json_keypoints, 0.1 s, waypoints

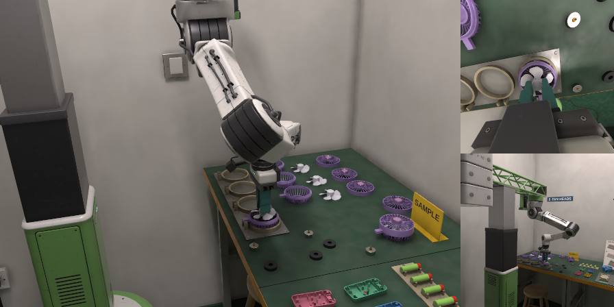R 453 -58 65, 0 0 -100, 0 -100 0, 21. Base. Camera 129 -1095 672, 20 90 -38, 97 -24 -4
{"arm": {"points": [452.7, -57.7, 185.1, 452.9, -37.6, 65.1, 452.7, -78.2, 65.1]}, "base": [0.0, 0.0, 0.000]}

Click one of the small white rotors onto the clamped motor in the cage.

{"arm": {"points": [452.9, -58.3, 169.1, 452.8, -43.2, 49.2, 452.8, -72.5, 49.1]}, "base": [0.3, 0.3, 0.000]}
